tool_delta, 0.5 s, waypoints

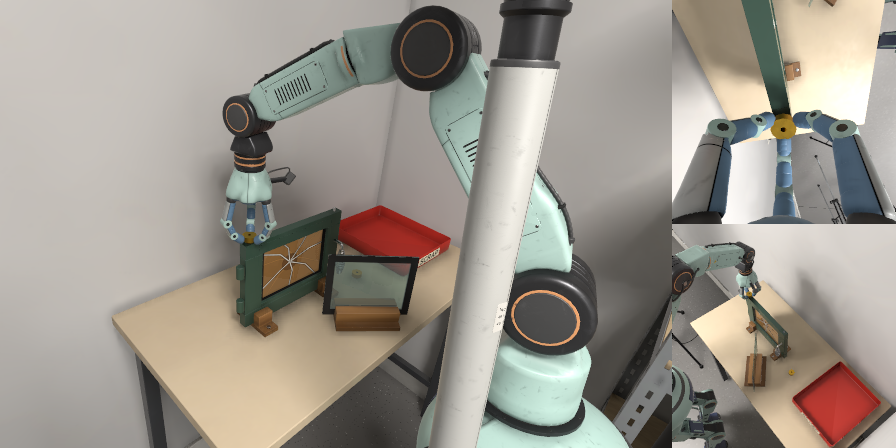R -134 440 753, 0 100 0, 10 0 -100, 24, tips 0 -20 146, 17 10 146, -17 10 145. Base. Camera 1450, 5 46 88, 99 -11 0

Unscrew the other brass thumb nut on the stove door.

R500499500500500566516t500492500i506504500m492504500
